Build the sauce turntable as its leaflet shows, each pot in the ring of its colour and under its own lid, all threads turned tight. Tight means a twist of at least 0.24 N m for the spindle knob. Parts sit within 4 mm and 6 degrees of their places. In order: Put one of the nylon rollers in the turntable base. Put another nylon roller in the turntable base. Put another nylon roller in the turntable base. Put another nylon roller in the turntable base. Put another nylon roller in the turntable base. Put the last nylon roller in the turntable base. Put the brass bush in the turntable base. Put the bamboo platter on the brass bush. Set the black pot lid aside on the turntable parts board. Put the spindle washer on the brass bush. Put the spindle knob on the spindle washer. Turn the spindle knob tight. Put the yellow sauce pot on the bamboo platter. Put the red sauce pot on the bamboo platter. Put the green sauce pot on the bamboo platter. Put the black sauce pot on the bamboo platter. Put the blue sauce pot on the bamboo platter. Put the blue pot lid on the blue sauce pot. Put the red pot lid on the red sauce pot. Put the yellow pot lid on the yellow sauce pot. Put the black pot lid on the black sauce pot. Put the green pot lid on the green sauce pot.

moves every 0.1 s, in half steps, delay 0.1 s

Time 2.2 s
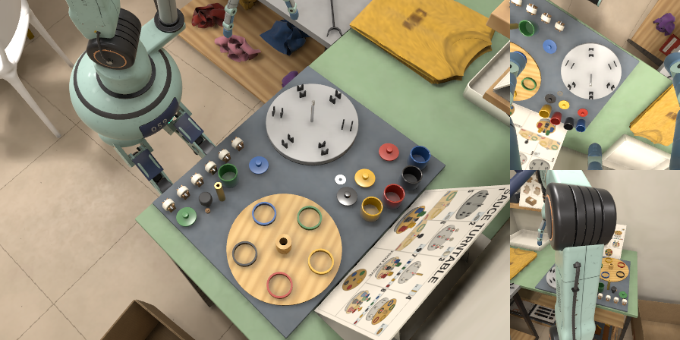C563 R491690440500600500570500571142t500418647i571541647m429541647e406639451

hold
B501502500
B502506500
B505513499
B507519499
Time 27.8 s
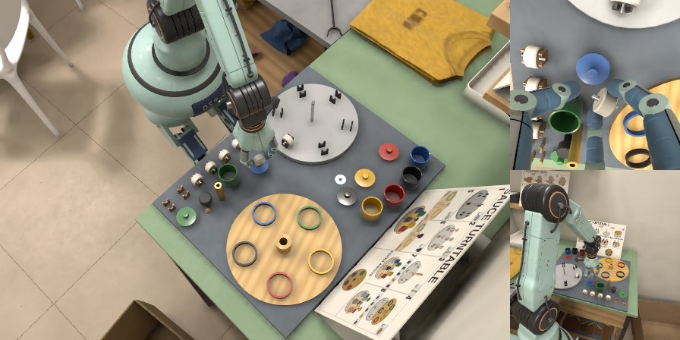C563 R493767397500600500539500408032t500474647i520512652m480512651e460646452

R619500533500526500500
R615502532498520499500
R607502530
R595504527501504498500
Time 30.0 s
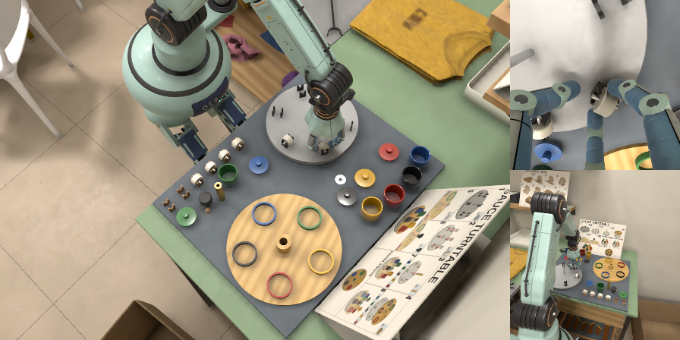C563 R529776408499600503526503404032t500474647i521512652m480512651e479655445

R500502500
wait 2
Ri496500499m504500499
Ri499500500m501500500
Rt500499500i501501500m499501500
R500498500t500496500i503502500m497502500
R500492500t500494500i504503499m495503499
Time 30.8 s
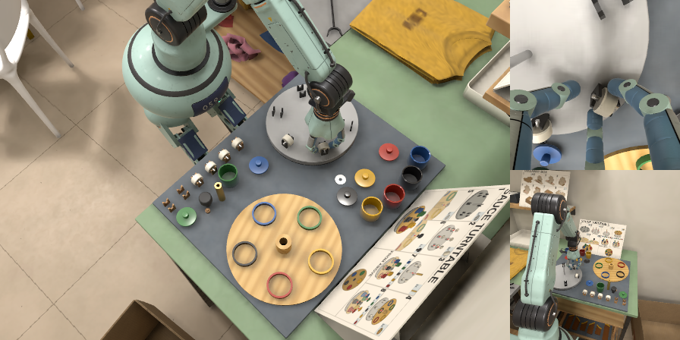C563 R528776408499600503526503404035t500473647i522512652m478512651e478655445

R500484500t500496500i508505496m493504497
R500474500t500501500i503502496m497502497
R496466498t500505500i500500497m501500497
R476466494500496500500i497498498m503498498
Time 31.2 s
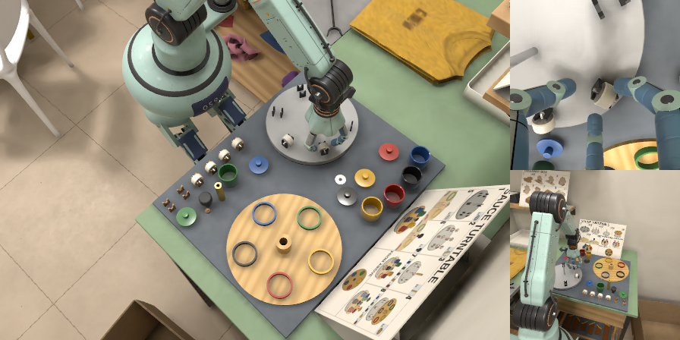C563 R528771408499600503526503404043t500471647i526515648m475515648e476653447

R448472488500492500500i497498499
R418484483501486498500m502499499
R396494478501482498500
R382500474501480498500i499499500
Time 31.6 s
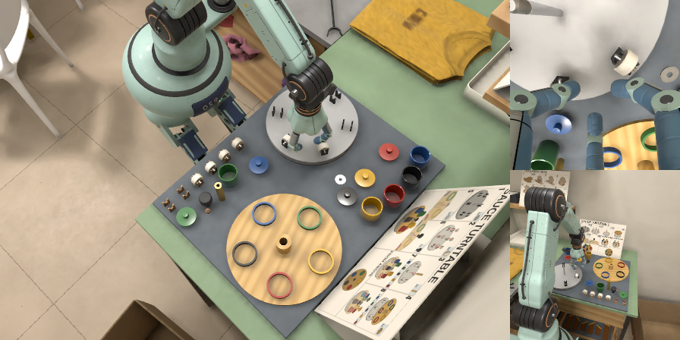C563 R511767404501600503536502407037t500474647i523513647m477513647e466648450

R382500474500480500500
R381500473500478500500
R384500475500478500500
R382500474500478500500
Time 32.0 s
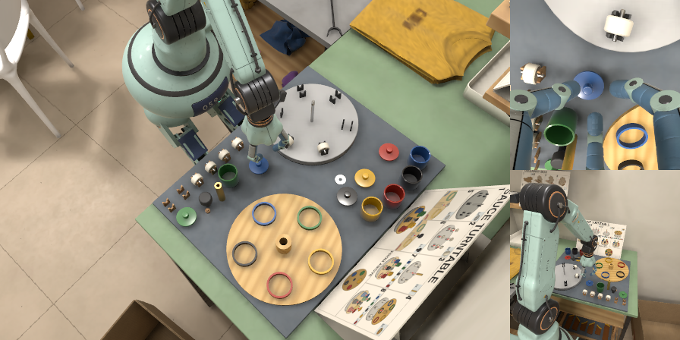C563 R486767399502600503551502414036t500474647i523513647m477513647e458645453

R382500474500480500500
R382502474498480499500
R384504475498478499500
R390512477500480500500
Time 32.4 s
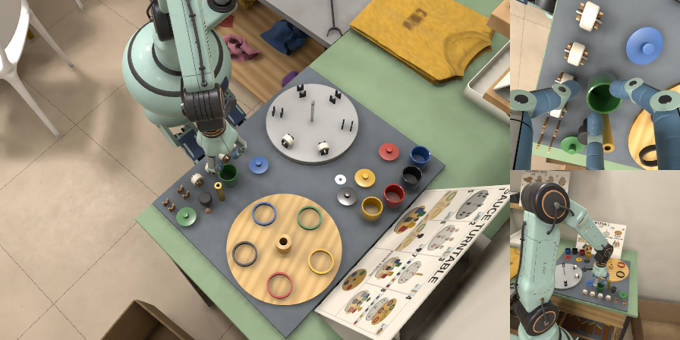C563 R460767393504600503564500423036t500474647i523513647m477513647e453644452

R409520479499484502500
R437530485499490502500
R465534491
R486524496
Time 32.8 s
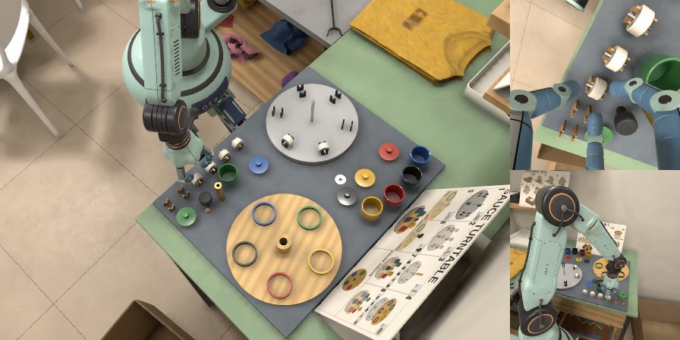C563 R445773390504600504570500428036t500474647i523513647m477513647e450646445

hold
hold
R500500500
R498500499500498500500
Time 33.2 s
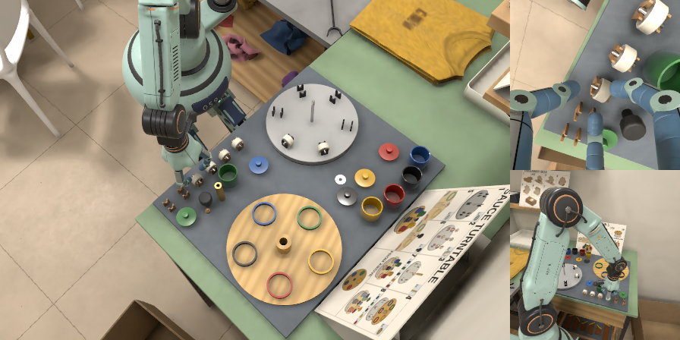C563 R445774390504600503570500428036t500474647i523513647m477513647e450646444

hold
R500500500
R502502501
R500512500500502500500
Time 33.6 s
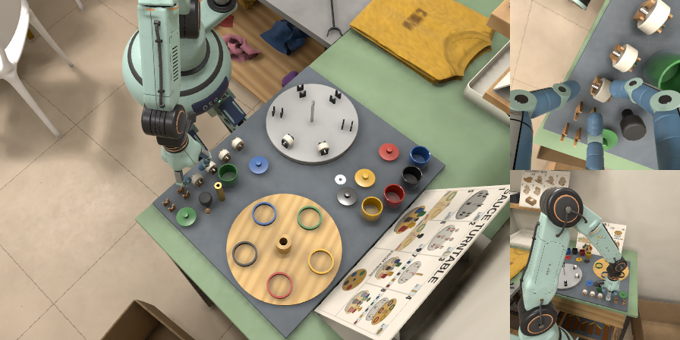C563 R445775390504600503570500429036t500474647i523513647m477513647e450647444

R499524497
R499530497
R500530500
R500522500
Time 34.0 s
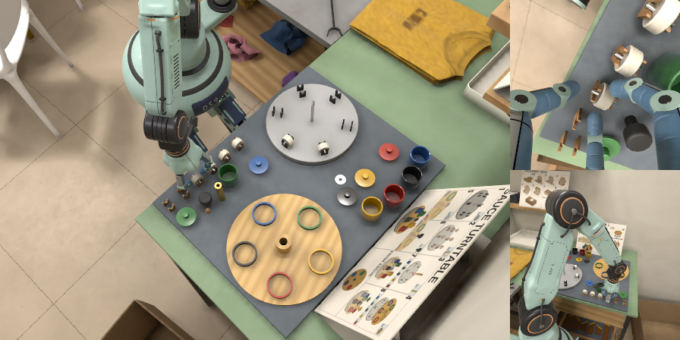C563 R445780389504600503570500428036t500474647i523513647m477513647e450649439

R499516502
hold
hold
hold
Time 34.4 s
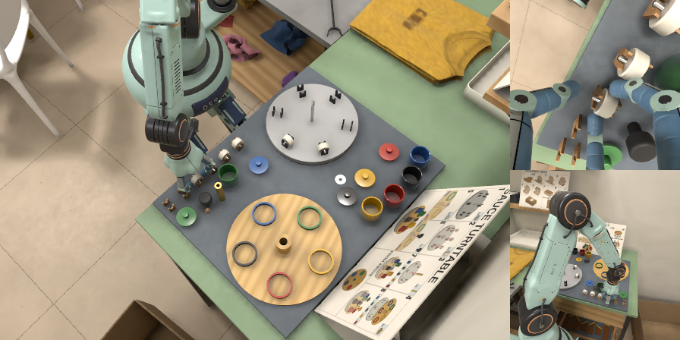C563 R444782390504600503570500428036t500474647i523513647m478513646e450649438

Ri496498501m499500500
Rm503498501
hold
Ri496498501
hold
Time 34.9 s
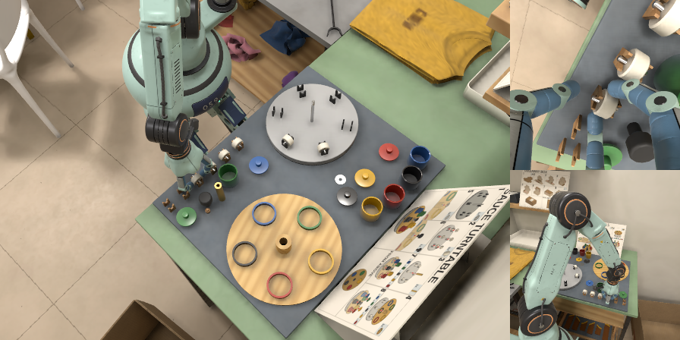C563 R444782390504600503570500428033t500474647i521512648m479512647e450649438

Ri496499501m503498500
Ri495500501
hold
Ri493500500
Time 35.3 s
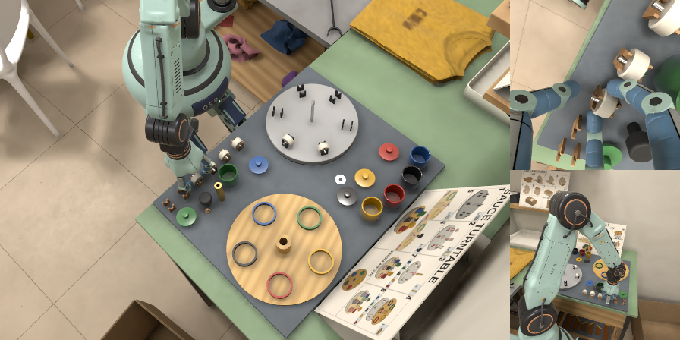C563 R444782390504600503570500428032t500474647i520511651m479511648e450649438

Ri493499499
hold
hold
R501494498
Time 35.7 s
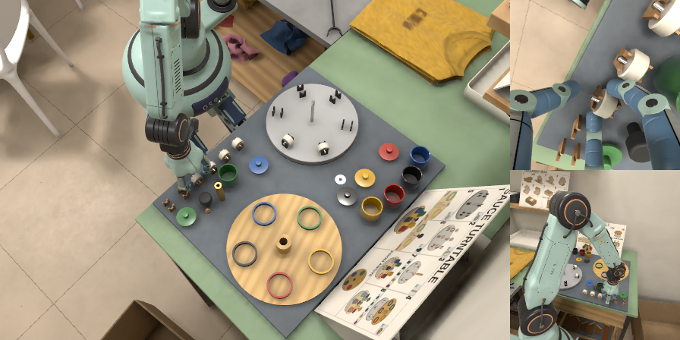C563 R445782390504600503570500428032t500474647i520511652m479511648e450649438

R501482498
R500470500
R500458500
R506444501
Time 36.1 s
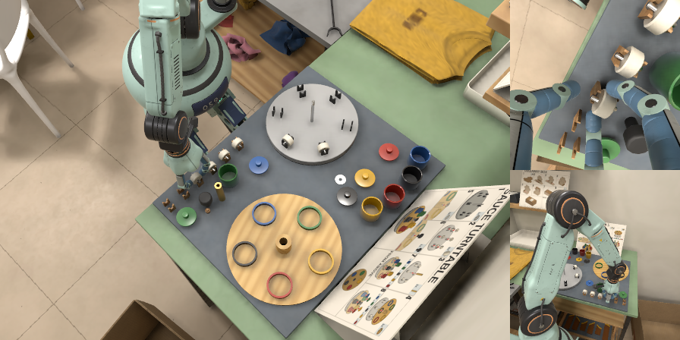C563 R445777390504600503570500428032t500474647i519511652m478510648e450647443

R519436506
R550434516500494500500
R582438528499488502500
R605456536499484502500
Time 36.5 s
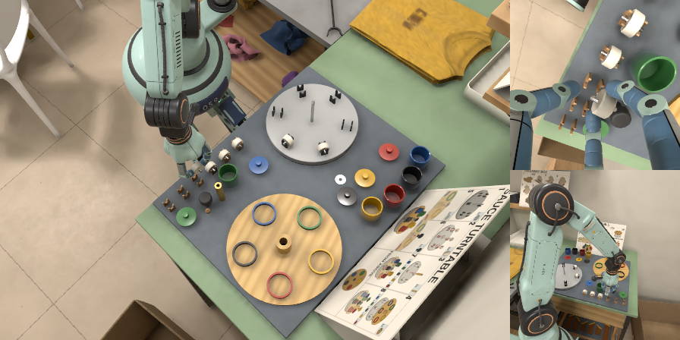C563 R452763392503600503572500431032t500474647i519511652m478510649e452642457

R613480537500480500500
R615494536501480498500
R614500538501480498500
R618502539498480499500
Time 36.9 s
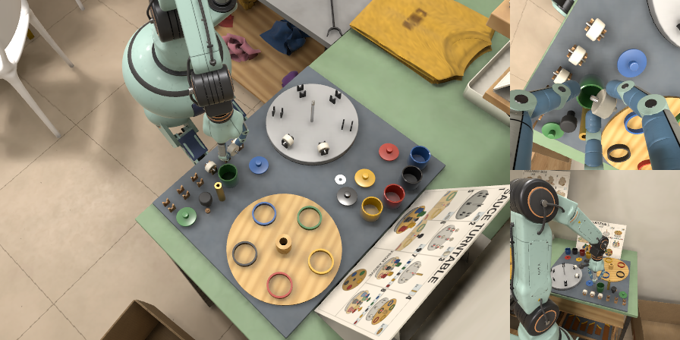C563 R477759400501600502581500441032t500474647i519511652m478510649e453642462

R620502540498480499500
R620502540499480497500
R616502539501480498500
R618502540501480498500
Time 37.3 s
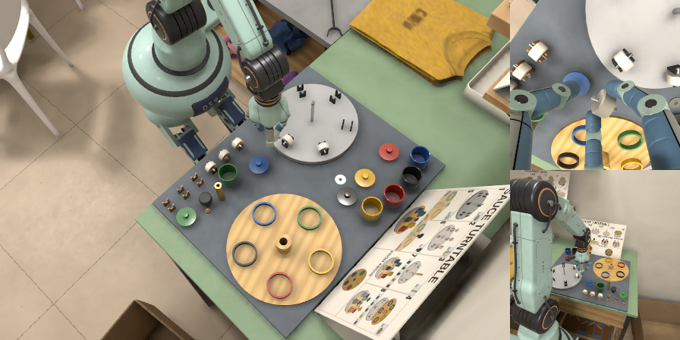C563 R502759409500600501589500454032t500474647i519511652m478510649e458643459

R620502540501480498500
R620504540499480497500
R616510539498480499500
R605526536500484500500
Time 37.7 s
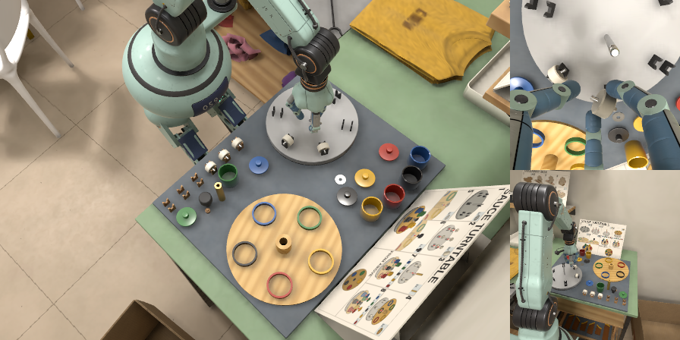C563 R528759417500600500595500468032t500474647i519511652m478510649e470648455

R587542530501490498500
R554546517
R523540508
R507528503
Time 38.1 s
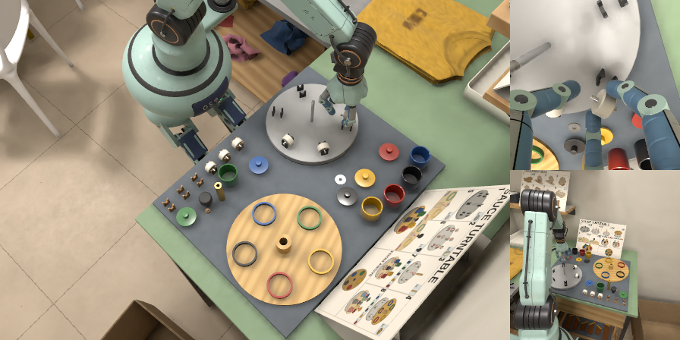C563 R543767422499600500597501474032t500474647i519511652m478510649e481654452

R504516502
hold
R500502500
hold
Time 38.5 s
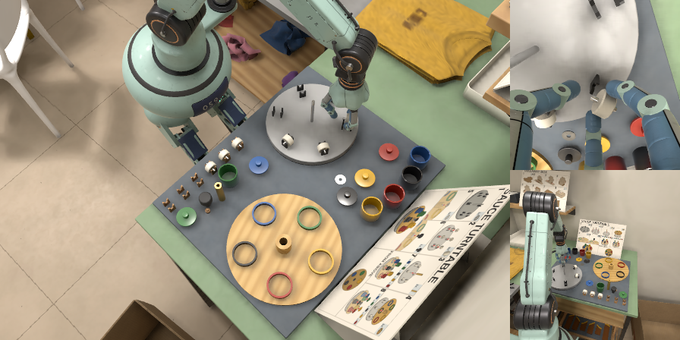C563 R544770422500600500597500474032t500474647i519511652m478510649e482654452

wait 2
R499504502501498503500
R499506502500494504500
R499510502501496503500
R499514502
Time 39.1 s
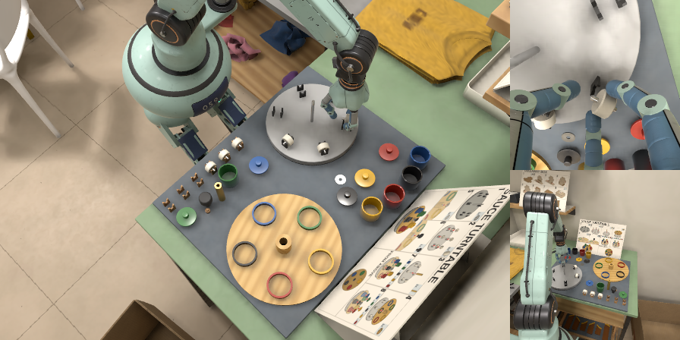C563 R544771423498600500597502476032t500474647i519511652m478510649e483655451

R500520500
R500524500
R500522500
R498512499
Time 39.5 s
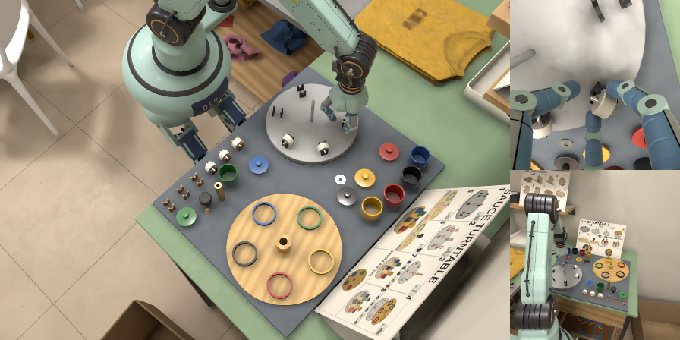C563 R543776423498600501597502476032t500474647i519511652m478510649e485657450

R498506499
R500502500
hold
hold
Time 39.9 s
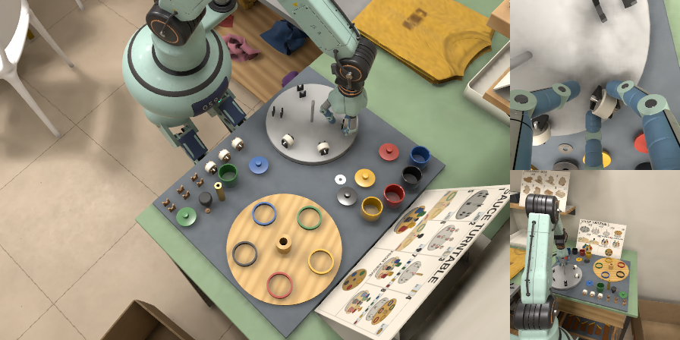C563 R543777423498600501597502476032t500474647i519511652m478510648e485657450

Ri497500499m502500499
Ri501500500m501500500
Rt500498500i502501500m498501500
R500498500t500495500i504502500m496502500
R500492500i507504498m496503499
R500484500t500501500i506504496m499502499
R500472500t500504500i502501496m502501499
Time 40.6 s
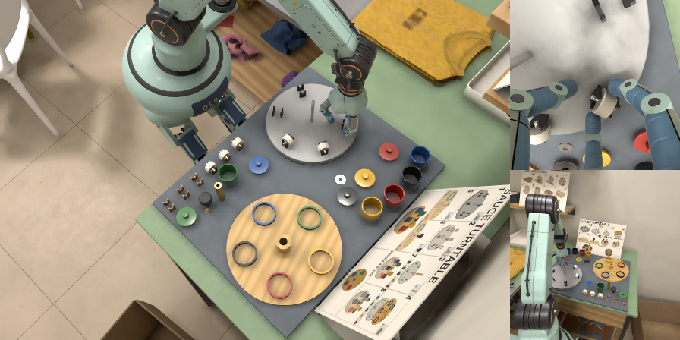C563 R543776423498600501597502476041t500470647i524514651m475512648e485656450

R500460500i499500497
R495444498i498499499m502500499
R483432495i498499499
R444438484
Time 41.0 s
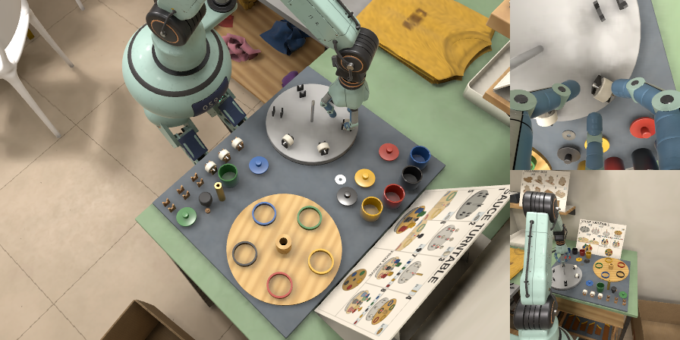C563 R542765422498600501597502476037t500474647i524514647m477513647e478652453

R404458475500502500500
R385478468500514500500
R377492467500526500500
R375500466502530501500
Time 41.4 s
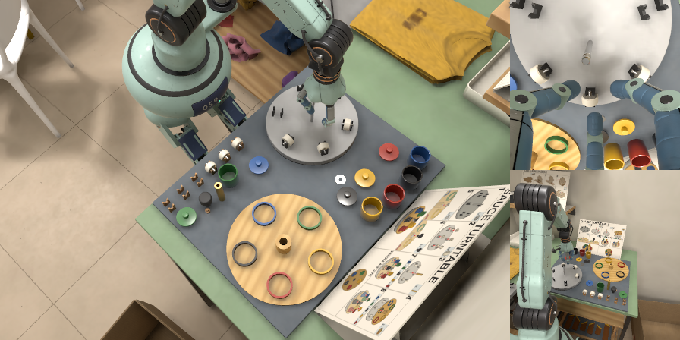C563 R521757417500600501595501469036t500474647i523513647m477513647e462644458

R373500465502530501500
R371500465500530500500
R371500465500532500500
R371502465502532501500
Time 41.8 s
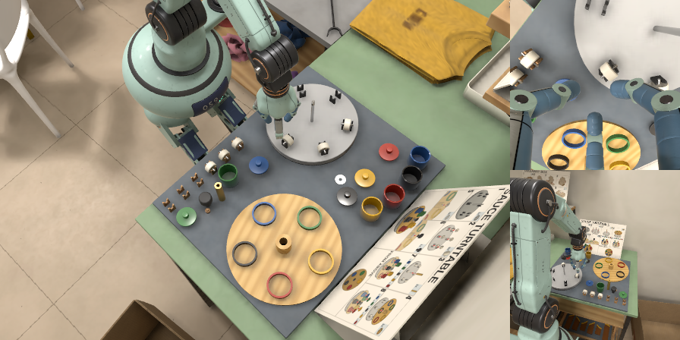C563 R494757409502600502586499449036t500474647i523513647m477513647e452641465

R374502464502530501500
R371504465502528501500
R377514467501522503500
R400546473499514502500
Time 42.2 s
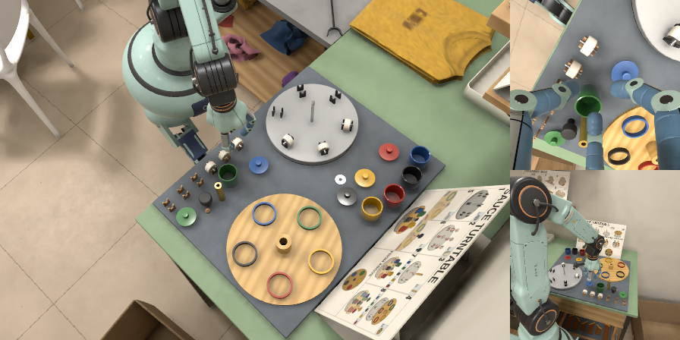C563 R466758402504600503573499431036t500474647i523513647m477513647e451641465

R434574481
R461576489
R485558495
R496534500
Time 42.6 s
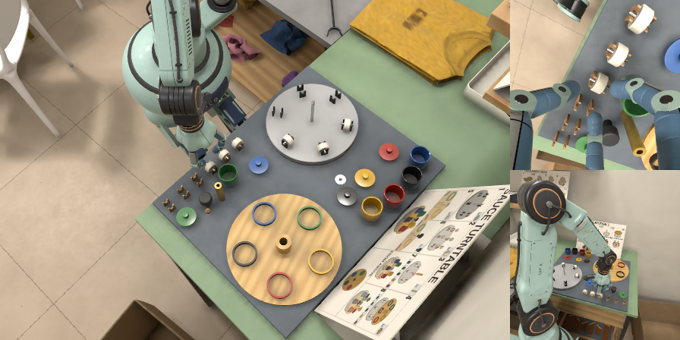C563 R453771398504600503570500429036t500474647i523513647m477513647e452644452

R500514500
R500504500499500502500
hold
hold
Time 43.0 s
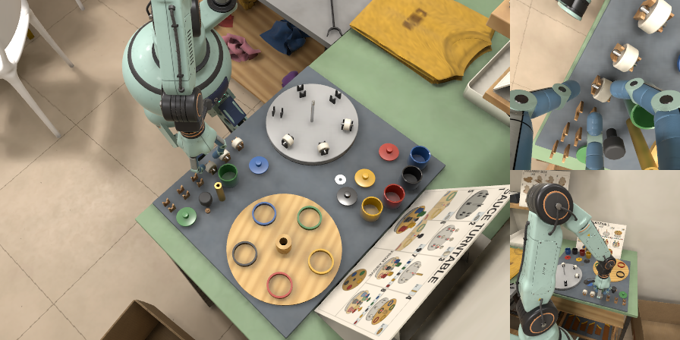C563 R453774398503600502570500429036t500474647i523513647m477513647e452644451

R500512500
R500524500
R501530498
R500528500
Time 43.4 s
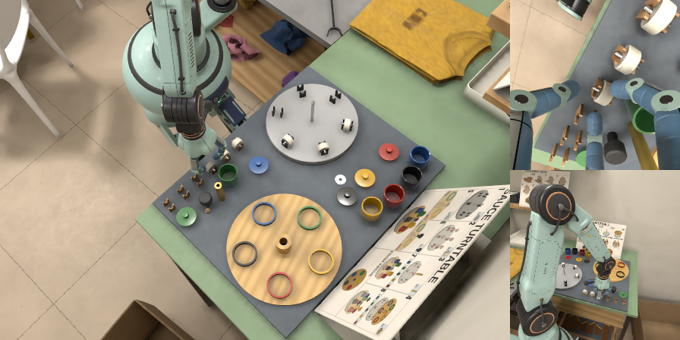C563 R453778398502600502570500429036t500474647i523513647m477513647e453646447

R500522500
R500514500
R500508500
hold
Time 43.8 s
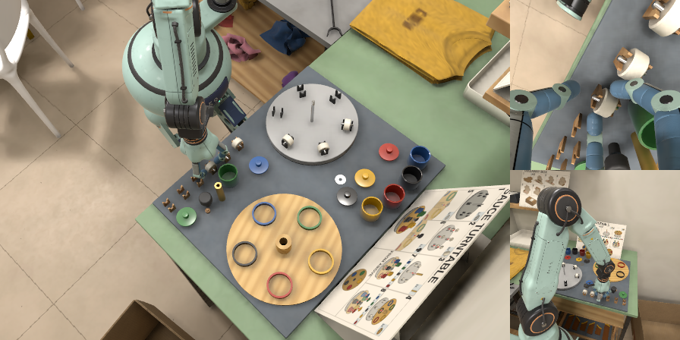C563 R453782398502600503570500429036t500474647i523513647m477513647e453647444

Rm501500500
hold
Rm504498501
Ri497498501
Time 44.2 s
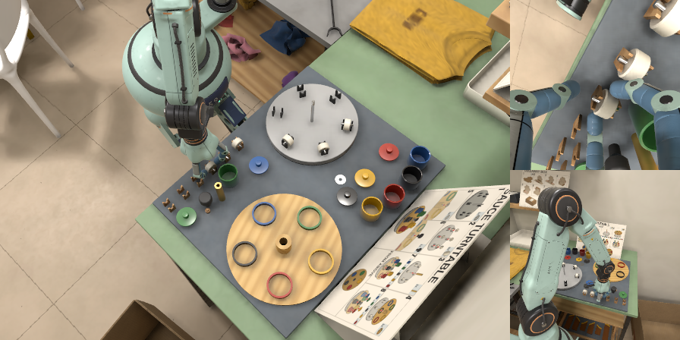C563 R453782398502600502570500429035t500474647i522513647m478513647e453647444

hold
Rm504498501
hold
hold
